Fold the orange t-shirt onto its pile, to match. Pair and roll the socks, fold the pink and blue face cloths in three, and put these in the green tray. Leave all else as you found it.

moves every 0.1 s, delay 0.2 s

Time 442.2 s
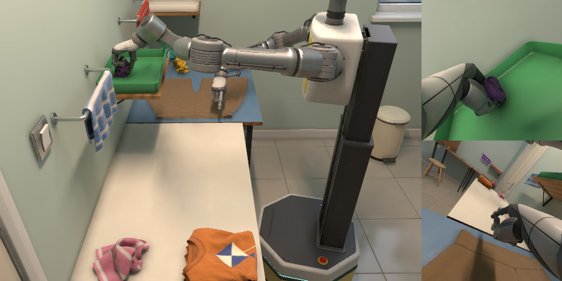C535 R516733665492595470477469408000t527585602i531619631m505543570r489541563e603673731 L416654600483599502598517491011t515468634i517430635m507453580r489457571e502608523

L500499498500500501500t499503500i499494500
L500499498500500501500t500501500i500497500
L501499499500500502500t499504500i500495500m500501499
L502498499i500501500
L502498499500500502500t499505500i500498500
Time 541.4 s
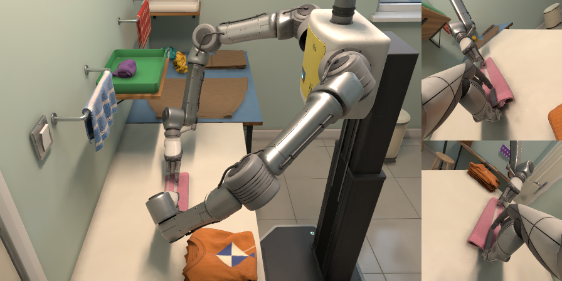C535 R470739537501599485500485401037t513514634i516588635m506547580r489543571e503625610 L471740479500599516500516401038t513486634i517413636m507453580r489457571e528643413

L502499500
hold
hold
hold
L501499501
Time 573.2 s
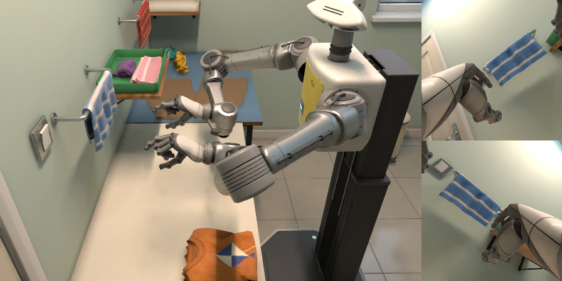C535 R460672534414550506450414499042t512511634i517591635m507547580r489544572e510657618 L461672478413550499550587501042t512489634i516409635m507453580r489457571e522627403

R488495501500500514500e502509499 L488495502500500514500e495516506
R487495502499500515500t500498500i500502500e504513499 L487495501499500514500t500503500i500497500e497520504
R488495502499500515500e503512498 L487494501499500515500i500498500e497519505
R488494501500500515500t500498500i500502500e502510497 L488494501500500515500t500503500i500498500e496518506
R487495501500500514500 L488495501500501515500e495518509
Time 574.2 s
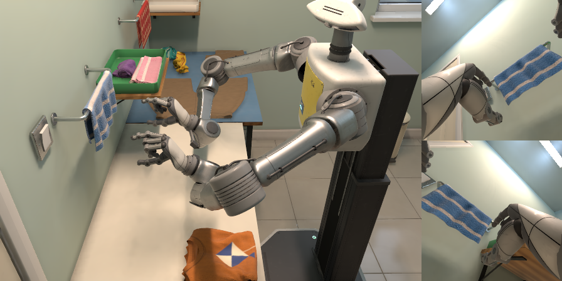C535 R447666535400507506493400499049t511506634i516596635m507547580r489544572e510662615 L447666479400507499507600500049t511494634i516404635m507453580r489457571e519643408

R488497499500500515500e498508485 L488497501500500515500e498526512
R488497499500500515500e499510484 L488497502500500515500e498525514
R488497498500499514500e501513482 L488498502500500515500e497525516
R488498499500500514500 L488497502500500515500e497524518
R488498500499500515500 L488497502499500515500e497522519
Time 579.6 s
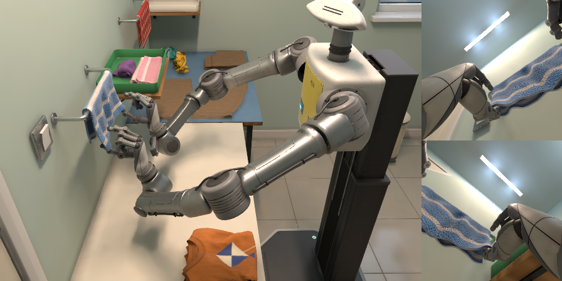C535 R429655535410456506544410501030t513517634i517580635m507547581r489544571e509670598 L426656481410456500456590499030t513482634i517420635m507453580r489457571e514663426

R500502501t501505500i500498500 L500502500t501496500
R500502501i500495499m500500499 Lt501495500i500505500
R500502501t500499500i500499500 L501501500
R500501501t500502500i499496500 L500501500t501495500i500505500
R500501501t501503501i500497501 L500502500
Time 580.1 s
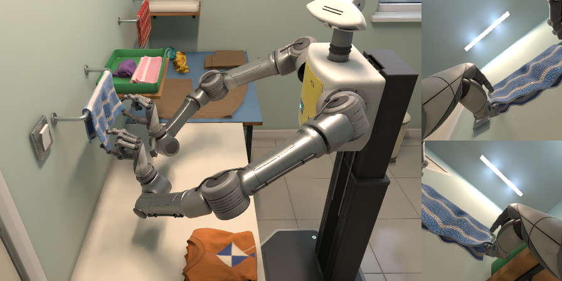C535 R428657535410456506544410501020t514525634i517576635m507547580r489544571e509670597 L426657481410456500456590499021t514476634i517426636m507453580r489457571e514664426

R500501501t501505500i500496500m500500501 L500502500t501496501i500505500
R501502501t501507500i500495500 L500501500
R501502501i500494500 L500501500t501496500i500505500
R500502501 L500501500t501494500i500504500
R500501501t501504500i501494500 L500502500t501494500i500504500
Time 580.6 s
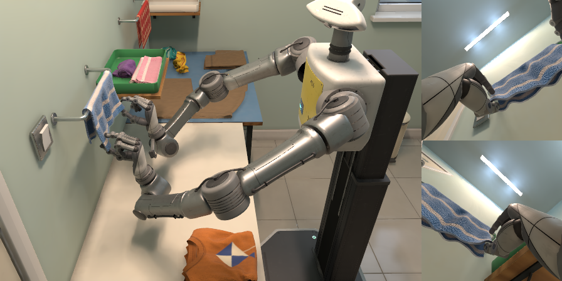C535 R427658535410456506544410501013t515529634i516571636m507547580r489544571e509671596 L425659480410456500456590499012t515471635i517432636m507453580r489457571e514665427

R500501501i501494500 Lt501495500i500504500
R500501502 L501501501t501495500
R501501502t500503501 L501500501t501496499i501505499
Rt501503501 Lt501490497i502511496m500500497r500500498
Rt501504500 Lt501487496i502514495r500500497
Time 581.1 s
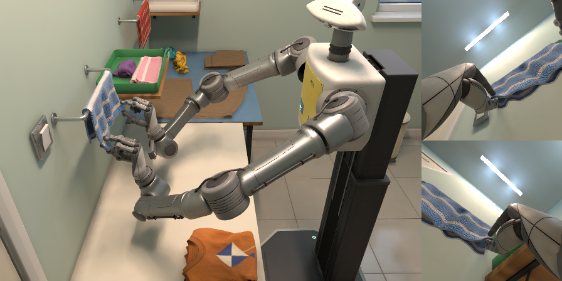C535 R426659535410456506544410501003t516535634i517562636m507547580r489544571e509672596 L424660480410456500456590499002t516463634i517438636m507453580r489457571e514666428

Rt501506498i501492498m500500499 Lt501487496i502514495m500500496r500500497
Rt501511496i502486496m500500497r500500497 L501499500t501487496m500500497r500500497
Rt501514495i503483494m500500496 Lt501487495m500500497r500500497
Rt501514495r500500497 Lt501486495i502514494m500500497r500500497
Rt501514495i502485494m500500497r500500497 Lt501486495m500500497r500500497
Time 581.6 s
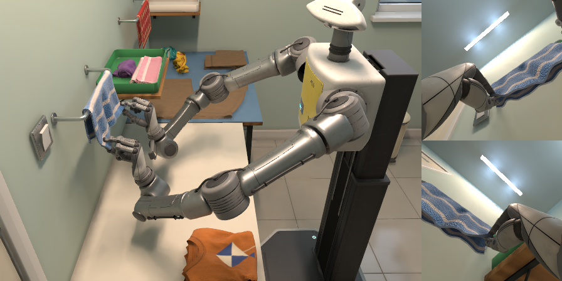C535 R426660536410456506544410501000t517540634i518558635m507547579r489544570e509672596 L424660480410456500456590499000t517459634i518443635m507453576r489456568e514666428

Rt501514495i502485494m500500497r500500497 Lt501486495m500500497r500499497
Rt501514495m500500497r500500497 Lt501486495m500500497r500499497
Rt501514495m500500497r500501497 Lt501486495m500500497
Rt501514495m500500497r500501497 Lt501486495m500500497r500499498
Rt501514495m500500497r500501497 Lt501486495m500499497
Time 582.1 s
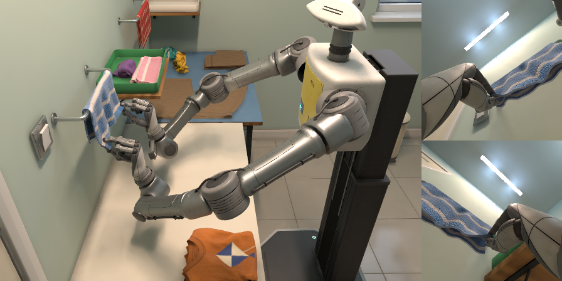C535 R426660536410456506544410501000t517540634i519556635m507547574r489544565e509672596 L424660480410456500456590499000t517459634i518443635m507452572r489456563e514666428

Rt501514495m500500497 Lt501486495r500499499
Rt501514495m500501497r500501498 Lt501486495r499499499
Rt501514495 Lt501486495
Rt501514495r499502499 Lt501486495
Rt501514495m500501499 Lt501486495
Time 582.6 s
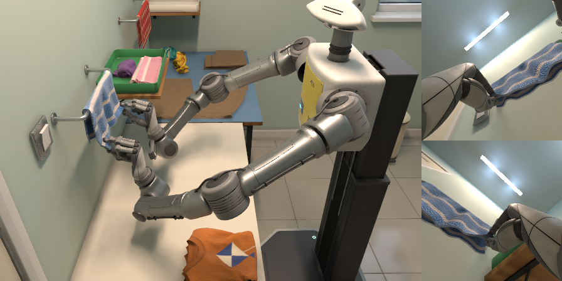C535 R426660536410456506544410501000t517540634i519556635m507547569r489545561e509672596 L424660480410456500456590499000t517459634i518443635m507451568r489454560e514666428

Rt501514495 Lt501486495
Rt501514495 Lt501486495
Rt501514495 Lt501486495
Rt501514495 Lt501486495
Rt501514495 Lt501486495
Rt501514495 Lt501486495
Rt501514495 Lt501486495
R503498501500500499500t501514495 L503498501500500499500t501486495
R508497501501500495500t501514495e499495511 L510497500501499494500t501486495
R514495501501500489500t501514495e500493522 L517495500501499489500t501486495
R518494501501500486500t501514495e503494527 L521493500500500486500t501486495
R519494502500499486500t501514495e504495525 L521493500500500486500t501486495
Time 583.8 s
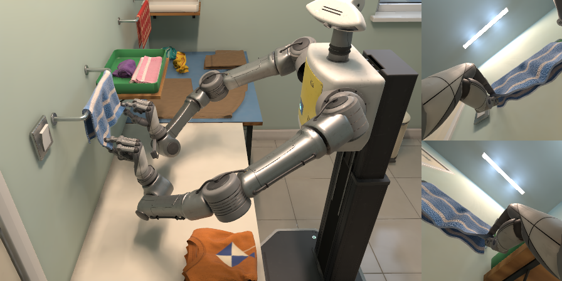C535 R428660536408461506539408500000t517540634i519556635m507549568r488547560e509671598 L426660480408461499461592500000t517459634i518443635m507451568r488454560e515665426

R518495502500499487500t501514495 L520494500500500486500t501486495
R516496502501499487500t501514495 L518495500500500486500t501486495
R513496501501499486500t501514495 L514495500500500486500t501486495e508488483
R510496501500499486500t501514495 L511497500500500487500t501486495e506488487
R509497501500500487500t501514495 L510497501500500487500t501486495
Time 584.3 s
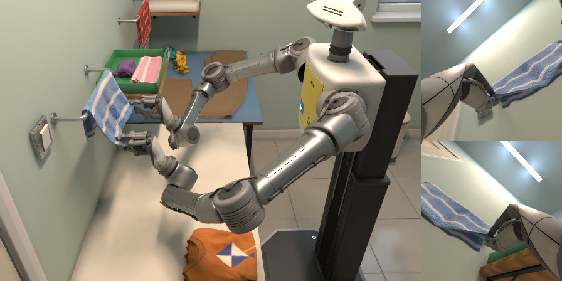C535 R436658536401486505514401500000t517540634i519556635m507549568r488547560e511668612 L436659479401487499487599500000t517459634i518443635m507451568r488454560e521659411

R509499501500500487500t501514495 L510498501501500486500t501486495
R508499502500500486500t501514495 L509498500501500486500t501486495
R508498502500499486500t501514495 L509498501500500486500t501486495
R508498501500499486500t501514495e501495508 L509497501500500486500t501486495
R508497501500500486500t501514495e500494506 L509497501500500486500t501486495e504487491
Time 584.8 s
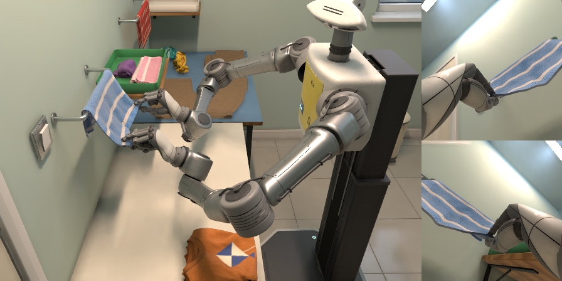C535 R440659536401512504487401500000t517541634i519556635m507549568r488547560e514667618 L440659479401513499513599501000t517459634i518443635m507451568r488454560e525654403

R508497501500500486500t501514495e500495504 L509497500500501486500t501486495e503486492
R508498502500500486500t501514495e500496504 L509498500500500486500t501486495e504487493
R506501502500500486500t501514495e500496503 L507500501500500486500t501486495e502489495
R504503501500500485500t501514495e499495502 L505502501500500485500t501486495e501488496
R503504501500499484500t501514495 L503504501500500484500t501486495e500488498
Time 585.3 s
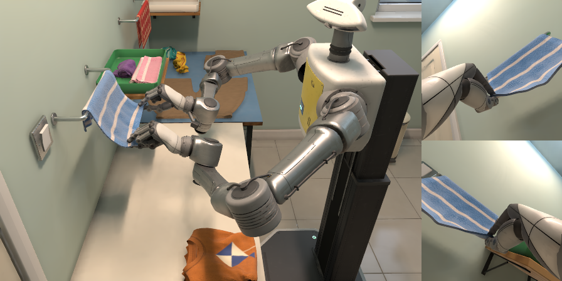C535 R444659537407538503462407500000t517541634i519556635m507549568r488547560e514664622 L444659479408538499538593501000t517459634i518443635m507451568r488454560e528648399

R504503501500499484500t501514495 L503503500501500484500t501486495e500487498
R504503501499499485500t501514495 L503503500501500485500t501486495
R504503501499500485500t501514495 L504503501500500484500t501486495
R503503501500500484500t501514495 L504503501500500484500t501486495
R503504501500499484500t501514495 L503503501500500484500t501486495
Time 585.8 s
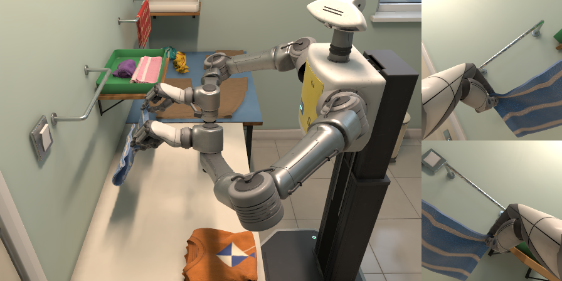C535 R446663537422562501438422500000t517541633i519556635m507549568r488547560e514661623 L446663479422562500562578501000t517459634i518443635m507451568r488454560e528641396

R503504501500499485500t501514495e497490500 L503504500500500485500t501486495e497483501
R503504501499499486500t501514495 L503503501500500486500t501486495
R502502501500500491500t501513495 L502502501500500491500t501486495
R502499501500500496500t501513496 L502500501500500496500t501486495
R501498500t501513496 Lt501486495
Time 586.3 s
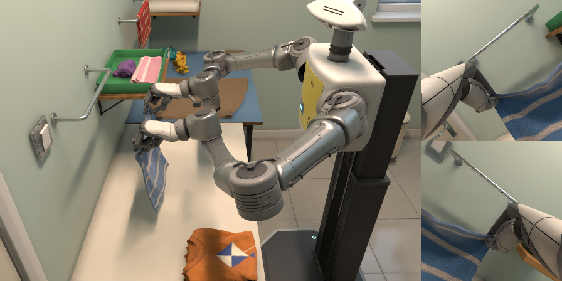C535 R447667537441581500419441499000t517541633i519556635m507549568r488547560e513658623 L448666480441581500581559501000t517459633i518443635m507451568r488454560e528633396

Rt501513496 L501498500t501486495
Rt501514495 Lt501486495
Rt501514495i501485494 Lt501486495
Rt501514495 Lt501486495
Rt501514495 Lt501486495 B498500500
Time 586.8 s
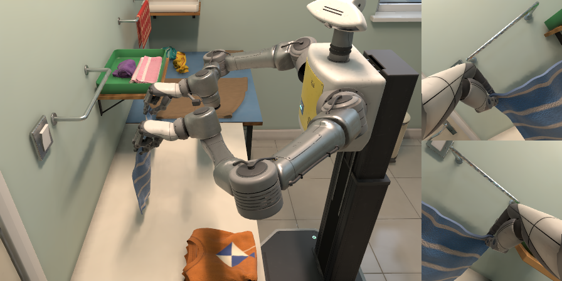C535 R447666537442582500418442499000t517541634i519556635m507549568r488547560e512657623 L448666479443582500582557501000t517459633i518443635m507451568r488454560e528632396

Rt501515495 Lt501486495 B489498500
Rt501515495 Lt501486495 B475495500
Rt501515495 Lt501486495 B460493500
Rt501515495 Lt501486495 B452492501
Rt501515495 Lt501486495 B453492501
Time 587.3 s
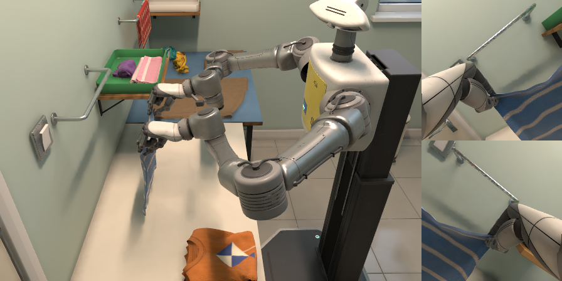C535 R453667538443582500418443499000t517540634i518555635m507549568r488547560e517657624 L453668480443582500582557501000t517459633i518443635m507451568r488454560e533632397

Rt502515495 Lt501486495 B463493500
Rt502515495 Lt501486495 B478496500
Rt502515495 Lt501486495
Rt502515495 Lt501486495
Rt502515495 Lt501486495
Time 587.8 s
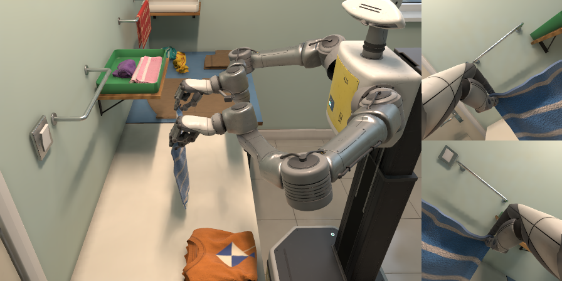C535 R474666542442582500418442499000t517540634i518555635m507549568r488547560e538657628 L475666484442582500582558501000t517459633i518443635m507451568r488454560e553632401

Rt501515495 Lt501486495
Rt501515495 Lt501486495
Rt501515495 Lt501486495
Rt502515495 Lt501486495
Rt502515495 Lt501486495
